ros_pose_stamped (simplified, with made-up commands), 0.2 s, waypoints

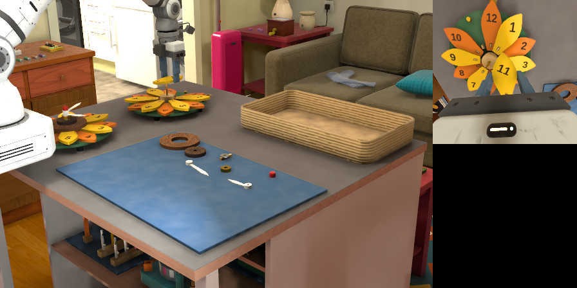R 694 49 126, 0 -1 -100, -7 -100 1, 52. Base. Camera -577 -1378 625, 67 65 -36, 69 -73 -2
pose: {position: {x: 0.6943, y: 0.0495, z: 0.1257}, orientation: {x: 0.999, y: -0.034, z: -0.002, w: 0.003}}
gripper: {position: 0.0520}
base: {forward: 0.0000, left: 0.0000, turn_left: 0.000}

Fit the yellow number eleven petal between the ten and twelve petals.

pose: {position: {x: 0.7365, y: 0.0755, z: 0.1251}, orientation: {x: 1.000, y: 0.030, z: 0.002, w: 0.001}}
gripper: {position: 0.0421}
base: {forward: -0.0001, left: 0.0000, turn_left: 0.000}
